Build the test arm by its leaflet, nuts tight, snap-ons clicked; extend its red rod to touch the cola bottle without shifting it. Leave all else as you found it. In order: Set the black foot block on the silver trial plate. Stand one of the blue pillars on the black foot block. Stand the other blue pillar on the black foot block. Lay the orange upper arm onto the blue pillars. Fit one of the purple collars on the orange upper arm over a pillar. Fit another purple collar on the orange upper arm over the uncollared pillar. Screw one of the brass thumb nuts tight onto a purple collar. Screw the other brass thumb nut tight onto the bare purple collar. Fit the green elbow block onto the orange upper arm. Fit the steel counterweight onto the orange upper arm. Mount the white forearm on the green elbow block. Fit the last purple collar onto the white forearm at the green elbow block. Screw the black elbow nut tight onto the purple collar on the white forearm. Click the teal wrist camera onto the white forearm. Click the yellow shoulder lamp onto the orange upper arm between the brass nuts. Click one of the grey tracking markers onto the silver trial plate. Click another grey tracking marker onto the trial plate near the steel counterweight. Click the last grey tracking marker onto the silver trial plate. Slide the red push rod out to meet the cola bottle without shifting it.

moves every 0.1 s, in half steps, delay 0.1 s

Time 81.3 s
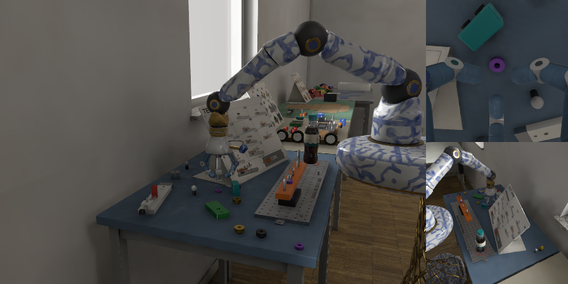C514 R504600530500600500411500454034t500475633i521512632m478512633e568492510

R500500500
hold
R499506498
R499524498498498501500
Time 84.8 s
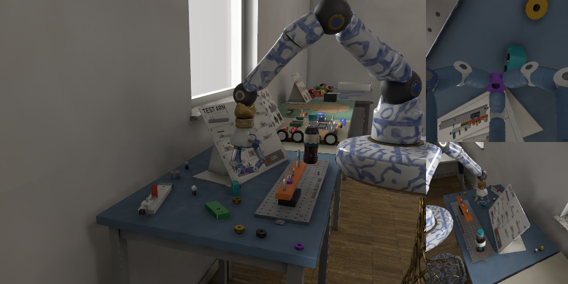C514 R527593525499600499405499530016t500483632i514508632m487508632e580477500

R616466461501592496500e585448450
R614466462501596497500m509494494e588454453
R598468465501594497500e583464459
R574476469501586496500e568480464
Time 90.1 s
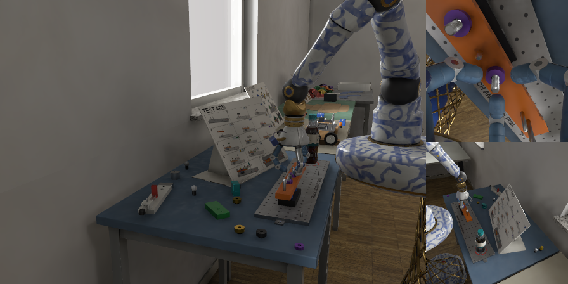C514 R561588512501600499485501599033t500475633i521512633m479512633e605464484

R500464500
R500472500
R500482500
hold
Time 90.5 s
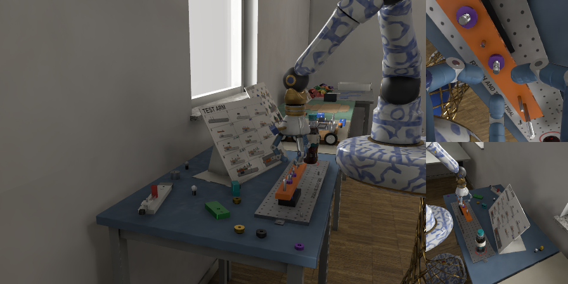C514 R561582512501600499485501599033t500476633i521512633m479512633e610461485

hold
R500500500
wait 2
Rt500492506i507504506m493504506
Rt500476514i523513515m477513515
Rt500456515i537521515m463522515
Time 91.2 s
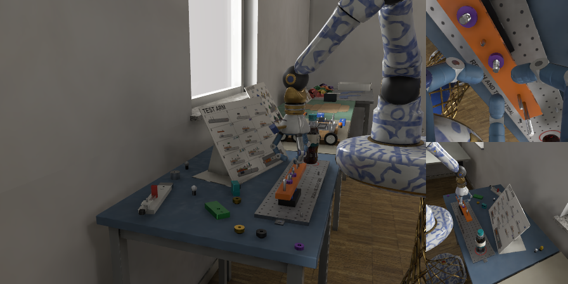C514 R561581512501600499485501599035t500475634i522513634m478513634e610461485

Rt500453508i541524507m458524507
Rt500470501m471517500
Rt500483497i516509497m484509497
hold
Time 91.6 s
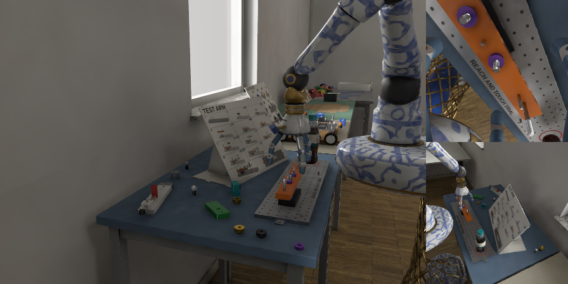C514 R561581512501600499485501599134t500425649i565538648m435537648e610461485

hold
hold
R494496500500482500500t500506500i497498500m503498500
R487494498500464500500t500514500i492496500m508496500
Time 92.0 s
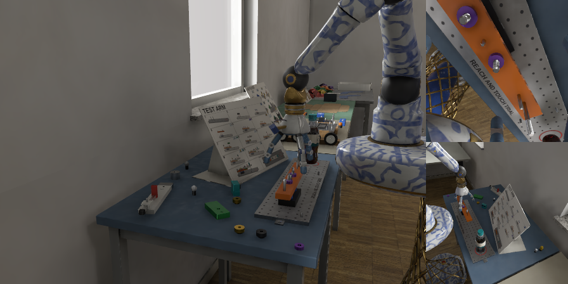C514 R561581512501600499483501599142t500418646i571541647m429541647e610461486

R485494499500460500500i490494500m511494500
R483494499500460500500t500509500i491495500m510495500
R480496498500458500500t500505500i491495500m510494500e492500507
R478500497500458500500t500504500i491495500m510494500e487504504
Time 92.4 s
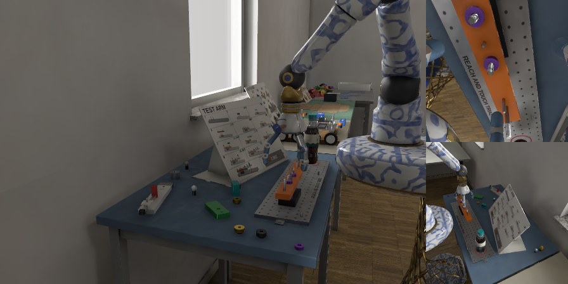C514 R557580512501600499454501589120t500433647i560534647m441534647e608460488

R476502498500458500500t500504500i491495500m510494500e484504508
R472502497498458501500t500506500i491495500m510494500e482504510
R470504498498460501500t500507500i491495500m510494500e480508509
R467508496501460502500t500508500i491494500m510494500e477510506
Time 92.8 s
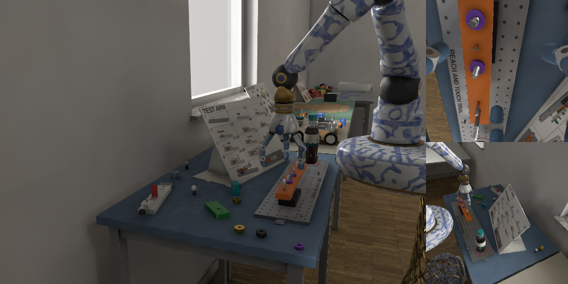C514 R551581511501600499428501569098t500439647i549528647m453527647e604462490

R463512496501460502500t500508500i490494500m510494500e470514506
R458514495498462501500t500508500i490494500m510494500e466520505
R454516495498462501500t500508500i490494500m511494500
R454518495500462500500t500508500i489494500m511494500
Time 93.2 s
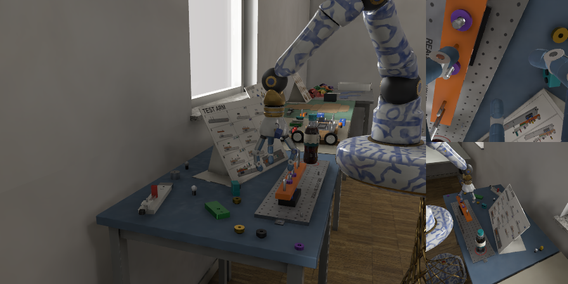C514 R542583510501600499410501544074t500449647i538522647m465520647e597466491

R456518494501462502500t500511500i489494500m510495500
R456518494499462503500t500512500i495497500m505497500
R456520496498462501500t500512500i495497500m503498500
R456520496500462500500t500512500i496498500
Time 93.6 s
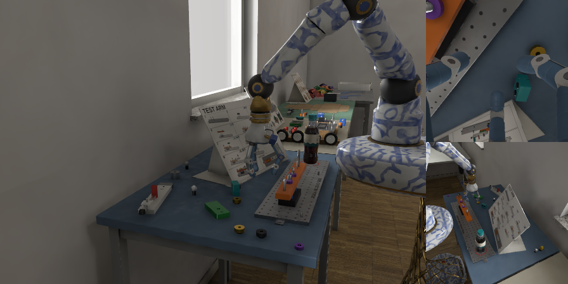C514 R534587509501600500402501520052t500460647i528516647m474515647e591470492

R462518494501462502500t500503499i493496498m506497498
R468516494499462503500t500502500i498499500m501500500
R472514497499460503500t500503500
R475514496498460501500
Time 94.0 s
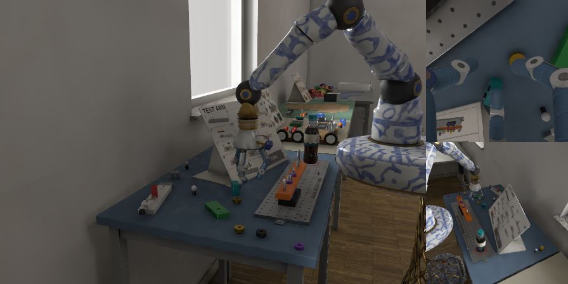C514 R524592508500600500401500486040t500468647i523513646m478513646e583476495

R480512496500460500500e485516505
R482512496500462500500m499500500
R484510495501466502500
R489508498501470502500
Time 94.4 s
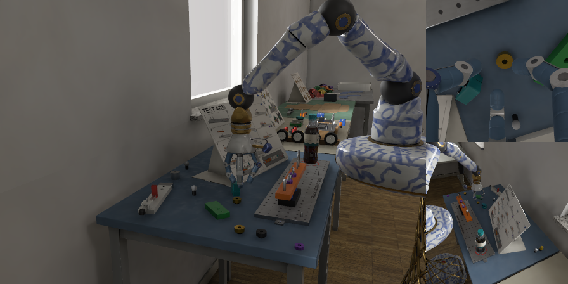C514 R519594507500600500409500458039t500472647i524514647m476514647e580479496

R490506497498470501500
R491506499500472500500
R496504499500484500500
hold
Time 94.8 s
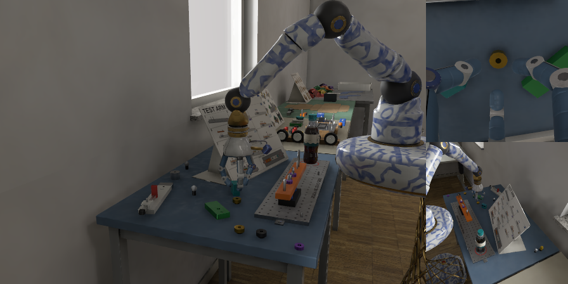C514 R517596507500600500420500440039t500472647i524514647m476514647e578480498

hold
hold
R499522498500498500500
R499544498498498501500
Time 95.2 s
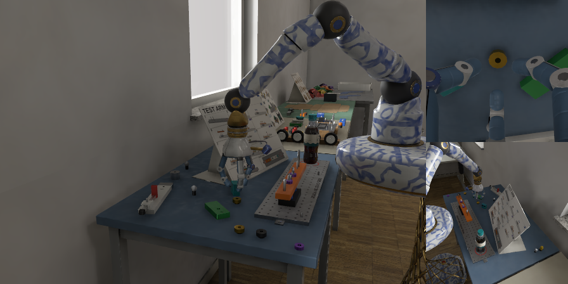C514 R517598506500600500421500439039t500472647i524514647m476514647e578481498

R500548500
R501538502
R500528500
R500518500
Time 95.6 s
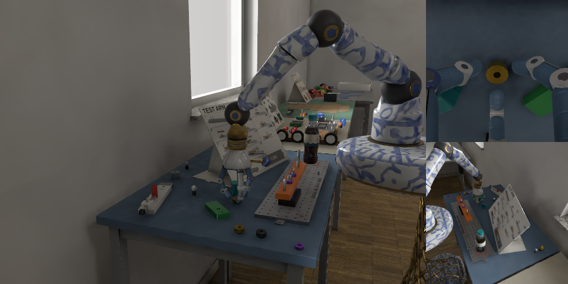C514 R517606506500600499421499438039t500472647i524514647m476514647e575486499

R500510500
R500502500
hold
hold
Rt500503500i497498500m503498500
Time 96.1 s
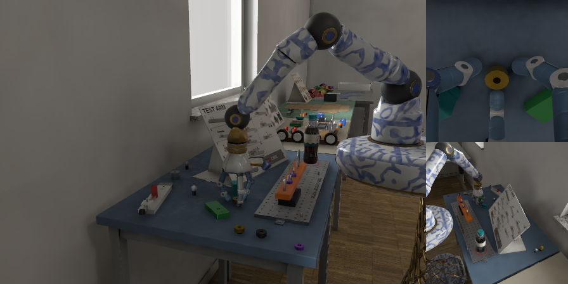C514 R517608506500600499421499438039t500472647i524514647m476514647e574487499

Rt500505500i495497500m505497500
Rt500505500
Rt500505500i495497500m505497500
Rt500505500i495497500m505497500
Rt500505500i495497500m505497500
